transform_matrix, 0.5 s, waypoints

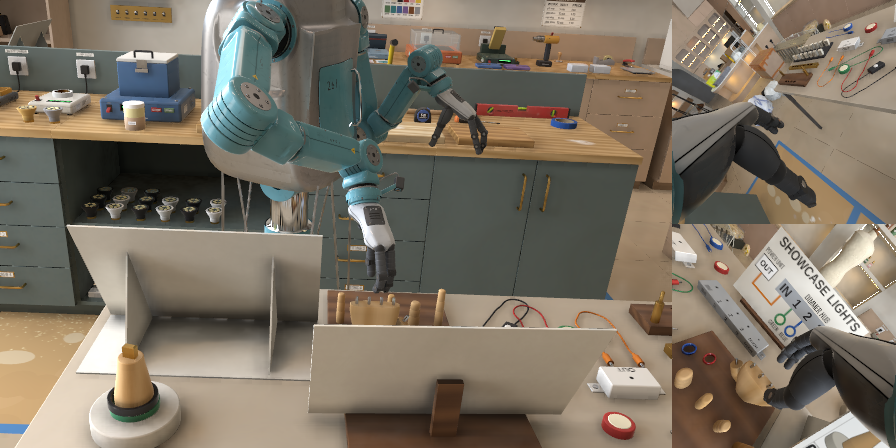R 352 -350 151, 0 1 -100, 60 -80 0, 44, tips 15 17 124, 24 76 125, 6 76 125. L 370 176 277, 0 0 -100, -100 0 0, 96, tips 15 12 123, 21 -106 124, 4 -106 125. Base. Camera 645 -1321 686, -33 86 -39, 92 38 5
right matrix: 0.803 0.596 0.002 0.352 0.596 -0.803 0.007 -0.350 0.006 -0.004 -1.000 0.151; gripper: 0.044; thumb: 0.015 0.017 0.124; index: 0.024 0.076 0.125; middle: 0.006 0.076 0.125
left matrix: 0.000 -1.000 0.000 0.370 -1.000 0.000 0.000 0.176 0.000 0.000 -1.000 0.277; gripper: 0.096; thumb: 0.015 0.012 0.123; index: 0.021 -0.106 0.124; middle: 0.004 -0.106 0.125
base: 0.000 0.000 0.000

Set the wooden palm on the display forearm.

right matrix: 0.919 0.394 -0.001 0.355 0.394 -0.919 0.001 -0.353 -0.001 -0.001 -1.000 0.102; gripper: 0.045; index: 0.024 0.077 0.125
left matrix: 0.000 -1.000 0.000 0.370 -1.000 0.000 0.000 0.176 0.000 0.000 -1.000 0.278
